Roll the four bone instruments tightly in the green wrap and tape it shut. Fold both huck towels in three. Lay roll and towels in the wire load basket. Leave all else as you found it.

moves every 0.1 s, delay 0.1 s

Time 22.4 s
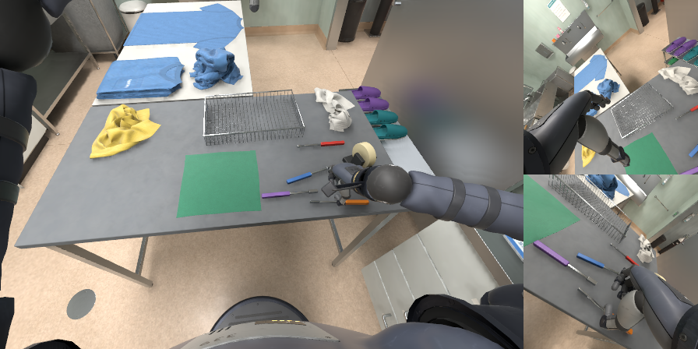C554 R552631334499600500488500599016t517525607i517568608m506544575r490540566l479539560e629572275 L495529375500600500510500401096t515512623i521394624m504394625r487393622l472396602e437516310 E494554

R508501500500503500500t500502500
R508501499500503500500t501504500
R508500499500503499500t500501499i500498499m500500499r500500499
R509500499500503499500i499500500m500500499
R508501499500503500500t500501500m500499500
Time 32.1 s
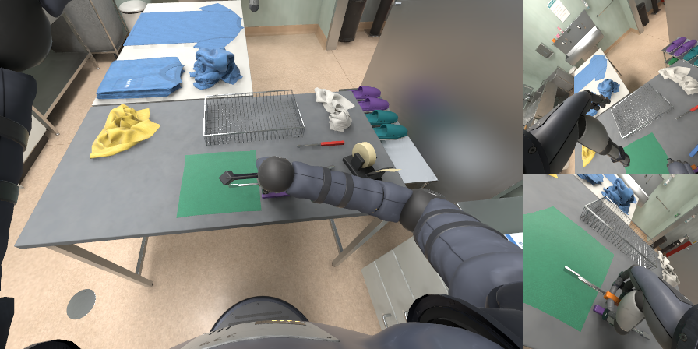C554 R500635343501600500492500600002t517534606i518557608m506545563r490543556l478542551e582600304 L495529375500600500510500401096t515512623i521394624m504394625r487393622l472396602e437516310 E494554

R462501505500499501500
R462502505
R463504503500499500500
R468509501
R473512500
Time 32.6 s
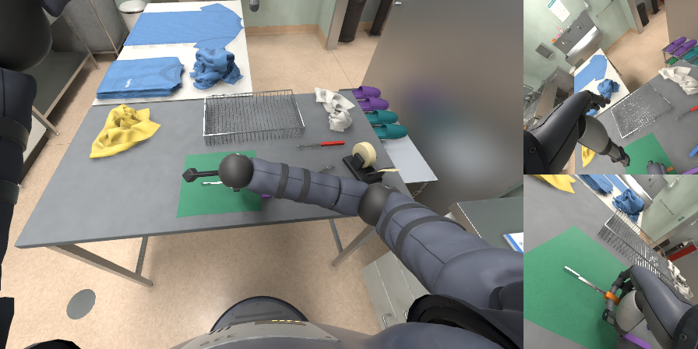C554 R479636346500600499490501599002t517534606i518557608m506545563r490543556l478542551e563601308 L495529375500600500511500401096t515512623i521394624m504394625r487393622l472396602e437516310 E494554

R479512499
R485509499i502492495e487500500
R493504499
R498501500
hold
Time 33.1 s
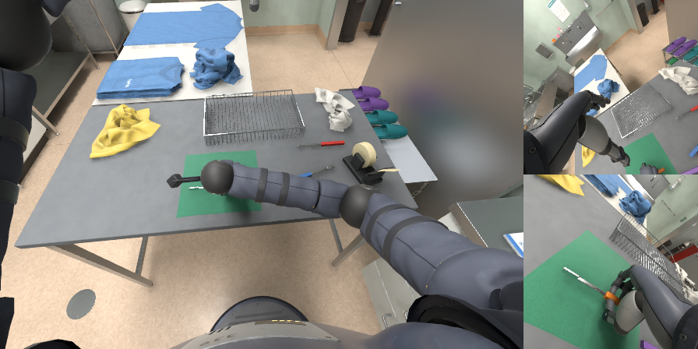C554 R471641345500600500490500599002t517534607i519556608m506545563r490543556l478542551e553602308 L495529375500600500510500401096t515512623i521394624m504394625r487393622l472396602e437516310 E494554

hold
R500502500
R500505500500501500500
R500507500
R499507501500502500500
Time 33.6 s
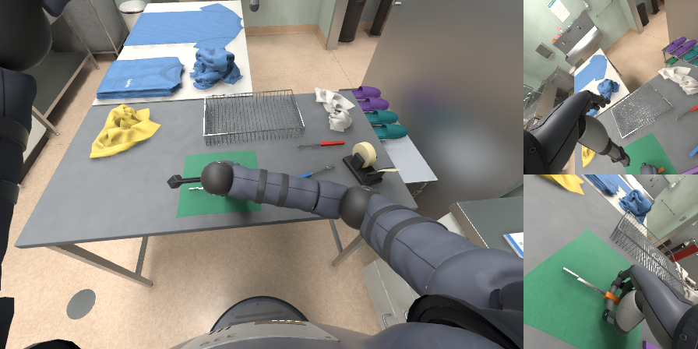C554 R471643346500600500491500600002t517534607i519556608m506545563r490543556l478542551e553603307 L495529375500600500510500401096t515512623i521394624m504394625r487393622l472396602e437516310 E494554

R499507501
R499507500500502500500
hold
hold
hold
